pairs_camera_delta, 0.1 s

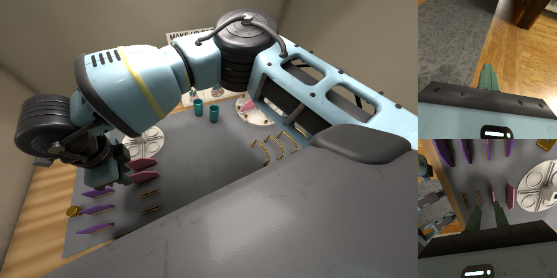R -223 98 376, 0 56 83, -42 -76 50, 28. L -125 866 502, 35 94 6, -91 35 -23, 0. Base. Head -25 56. Camera 1289, 0 -56 -83

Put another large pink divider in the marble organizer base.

R: position x=+0 y=+0 z=+0 rotation rx=+0.0 ry=+0.0 rz=+0.0 | L: position x=+0 y=+0 z=+0 rotation rx=+0.0 ry=+0.0 rz=+0.1 grip=+1 | base forward=+6 left=+8 turn_left=-3.3
